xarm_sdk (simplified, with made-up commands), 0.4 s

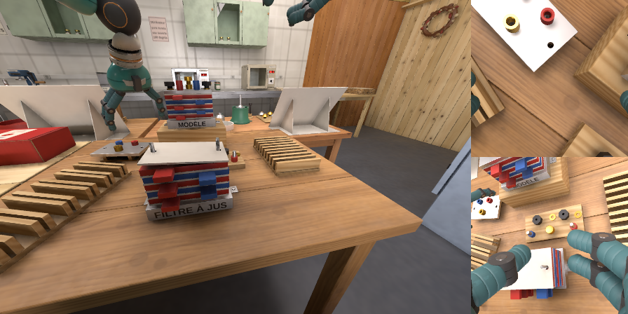R 512 128 357, 29 61 -74, 58 -73 -37, 30, tips 0 -24 145, 12 23 147, -12 23 146. L 460 502 152, 17 42 -89, 96 -27 6, 119, tips 0 69 145, 12 -68 147, -12 -67 146. Base. Head 28 27. Camera 189 43 252, 79 42 -45, 47 -88 0
right.set_servo_cartesian([511.9, 127.6, 357.3, -153.5, -34.0, 23.1])
right.set_gripper_position(201)
right.move_thumb(0.0, -24.1, 145.3)
right.move_index(11.5, 22.6, 146.7)
right.move_middle(-11.5, 22.9, 146.4)
left.set_servo_cartesian([460.0, 502.4, 151.8, 176.3, -26.5, 76.0])
left.set_gripper_position(805)
left.move_thumb(0.0, 68.8, 145.2)
left.move_index(11.5, -68.0, 146.7)
left.move_middle(-11.5, -67.4, 146.5)
base.move(0.0, 0.0, 0.0)
head.move(27.8, 26.7)

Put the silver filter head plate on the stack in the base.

right.set_servo_cartesian([512.0, 127.5, 357.2, -153.5, -34.0, 23.1])
right.set_gripper_position(202)
right.move_thumb(0.0, -23.7, 145.3)
right.move_index(11.5, 22.7, 146.7)
right.move_middle(-11.5, 22.9, 146.3)
left.set_servo_cartesian([457.3, 557.3, 127.2, 173.8, -12.4, 95.2])
left.move_thumb(0.0, 68.6, 145.3)
left.move_index(11.5, -67.6, 146.4)
left.move_middle(-11.5, -67.7, 146.4)
head.move(27.6, 26.5)
